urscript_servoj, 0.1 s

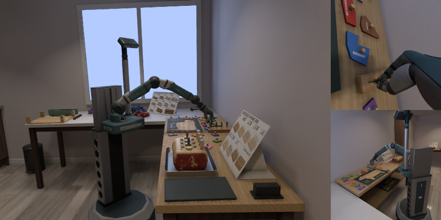R joints -52 51 70 16 -34, 516 581 81, 37 -7 -93, 20 98 0, 3, tips 15 33 124, 16 58 126, 6 44 71. Torso joints 605. Base. Camera 1600 -1006 559, -70 69 -19, 71 71 -3
servoj([-0.9135, 0.8901, 1.2299, 0.2852, -0.5894])
rq_move(248)
set_thumb([0.015, 0.033, 0.124])
set_index([0.016, 0.058, 0.126])
set_middle([0.006, 0.044, 0.071])
set_torso([0.605])
set_base([0.000, 0.000, 0.0000])

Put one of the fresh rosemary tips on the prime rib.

rq_move(255)
set_thumb([0.016, 0.043, 0.122])
set_index([0.017, 0.049, 0.123])
set_middle([0.006, 0.044, 0.068])
set_base([0.000, 0.000, 0.0003])
